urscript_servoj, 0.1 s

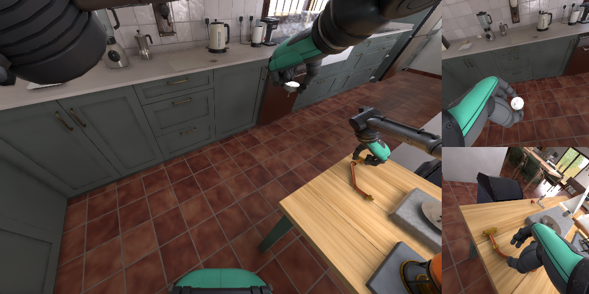R joints 82 54 -91 52 55 -86 124, 537 -590 813, 11 -6 -99, -45 -89 0, 27, tips 15 26 125, 24 68 125, 6 68 125, -10 40 66, -21 39 60. L joints 126 -6 -89 81 74 -99 136, 485 -166 1147, 31 -32 -90, -73 -68 -1, 17, tips 14 -26 124, 15 -69 125, 7 -45 63, -10 -43 56, -22 -42 51. Torso joints 237. Base. Head 0 38. Camera 144 0 1290, 70 0 -72, 0 -100 0
servoj([1.4271, 0.9378, -1.5960, 0.9067, 0.9646, -1.5003, 2.1678]) # right
rq_move(184) # right
set_thumb([0.015, 0.026, 0.125]) # right
set_index([0.024, 0.068, 0.125]) # right
set_middle([0.006, 0.068, 0.125]) # right
set_ring([-0.010, 0.040, 0.066]) # right
set_little([-0.021, 0.039, 0.060]) # right
servoj([2.1965, -0.1043, -1.5611, 1.4202, 1.2864, -1.7253, 2.3658]) # left
rq_move(211) # left
set_thumb([0.014, -0.026, 0.124]) # left
set_index([0.015, -0.069, 0.125]) # left
set_middle([0.007, -0.045, 0.063]) # left
set_ring([-0.010, -0.043, 0.056]) # left
set_little([-0.022, -0.042, 0.051]) # left
set_torso([0.237])
set_base([0.000, 0.000, 0.0000])
set_head([-0.0012, 0.6634])

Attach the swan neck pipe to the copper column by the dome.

servoj([1.4109, 0.9272, -1.5938, 0.8911, 0.9627, -1.4839, 2.1726]) # right
set_ring([-0.010, 0.041, 0.065]) # right
set_little([-0.021, 0.039, 0.059]) # right
servoj([2.1964, -0.1040, -1.5609, 1.4210, 1.2865, -1.7253, 2.3662]) # left
rq_move(252) # left
set_thumb([0.015, -0.037, 0.121]) # left
set_index([0.017, -0.057, 0.122]) # left
set_little([-0.021, -0.041, 0.051]) # left
